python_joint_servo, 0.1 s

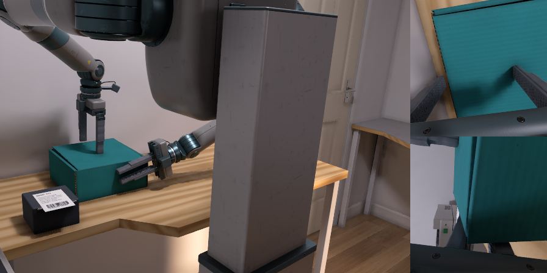R joints 45 43 -97 95 1 23 -50, 470 -17 67, 11 96 -25, -3 -25 -97, 26. L joints 92 5 -125 76 -82 56 -24, 657 -2 125, 5 0 -100, -100 4 -5, 128. Torso joints 884. Base. Camera -571 583 547, 71 -65 -27, -66 -75 6
right.servo_j([0.783, 0.749, -1.693, 1.656, 0.020, 0.397, -0.868])
right.gripper.move(0.026)
left.servo_j([1.603, 0.090, -2.179, 1.332, -1.425, 0.970, -0.412])
left.gripper.move(0.128)
torso.move(0.884)
base.move(0.000, 0.000, 0.000)

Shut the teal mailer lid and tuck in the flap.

left.servo_j([1.602, 0.089, -2.184, 1.335, -1.435, 0.963, -0.404])
